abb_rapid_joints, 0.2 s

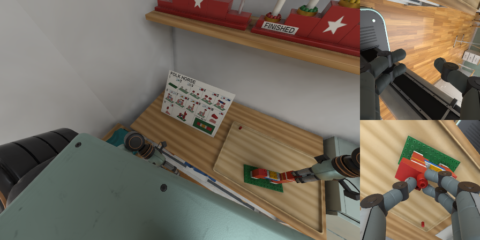R joints -3 64 123 67 -102 -97, 372 -393 198, -2 1 -100, -60 80 2, 9, tips 0 -13 145, 12 14 147, -12 10 146. L joints -38 15 139 59 -94 103, 192 93 131, -10 -72 -68, -3 -68 73, 39, tips 0 29 146, 12 -28 147, -12 -28 147. Torso joints 779. Base. Camera 116 26 727, 50 21 -84, 39 -92 0
T_ROB_R: MoveAbsJ [-3.4,63.7,122.7,66.9,-101.7,-96.9], vmax, fine, tool0;
T_ROB_R: g_MoveTo 8.6;
T_ROB_R: Set_thumb [0.0,-13.3,145.4];
T_ROB_R: Set_index [11.5,14.5,147.0];
T_ROB_R: Set_middle [-11.5,10.5,146.1];
T_ROB_L: MoveAbsJ [-37.9,14.6,138.9,58.6,-94.1,102.9], vmax, fine, tool0;
T_ROB_L: g_MoveTo 39.4;
T_ROB_L: Set_thumb [0.0,29.0,145.6];
T_ROB_L: Set_index [11.5,-27.6,146.6];
T_ROB_L: Set_middle [-11.5,-27.6,146.6];
Set_torso [779.5];
Set_base [0.0,0.0,0.0];

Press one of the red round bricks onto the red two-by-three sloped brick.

T_ROB_R: MoveAbsJ [-2.4,64.8,123.1,68.4,-102.1,-96.1], vmax, fine, tool0;
T_ROB_R: g_MoveTo 22.5;
T_ROB_R: Set_thumb [0.0,-21.3,145.4];
T_ROB_R: Set_index [11.5,22.5,146.0];
T_ROB_R: Set_middle [-11.5,20.5,146.1];
T_ROB_L: MoveAbsJ [-37.9,14.6,138.9,58.7,-94.1,102.9], vmax, fine, tool0;
T_ROB_L: g_MoveTo 39.2;
T_ROB_L: Set_thumb [0.0,28.9,145.9];
T_ROB_L: Set_index [11.5,-28.0,145.8];
T_ROB_L: Set_middle [-11.5,-28.0,145.8];
Set_base [-0.2,0.0,0.0];
